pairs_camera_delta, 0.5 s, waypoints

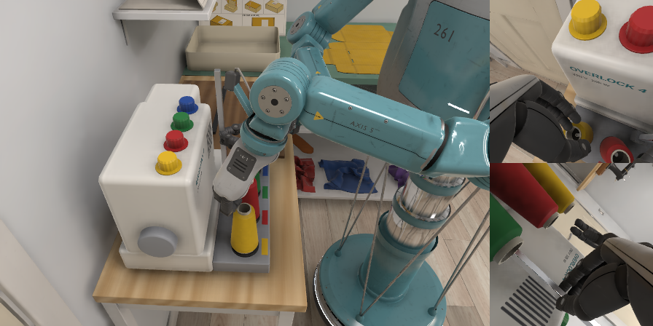R -33 -52 647, -100 2 1, 1 69 -73, 5, tips 14 36 125, 21 56 126, 4 56 126. L -10 43 588, 8 29 95, 57 -80 20, 24, tips 15 -27 124, 21 -66 126, 4 -67 125. Base. Camera 624, 0 -75 -66

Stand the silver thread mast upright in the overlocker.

R: position x=+3 y=+27 z=+22 rotation rx=+0.4 ry=-1.8 rz=-0.2 grip=-5 thumb thumb_x=+1 thumb_y=+19 thumb_z=-7 index index_x=-1 index_y=-9 index_z=-3 middle middle_x=+0 middle_y=-7 middle_z=-4 | L: position x=+0 y=+0 z=+0 rotation rx=+0.0 ry=-0.1 rz=+0.2 grip=+1 thumb thumb_x=+0 thumb_y=+0 thumb_z=+0 index index_x=+0 index_y=+0 index_z=+0 middle middle_x=+0 middle_y=+0 middle_z=+0 | base forward=+0 left=+0 turn_left=+0.0
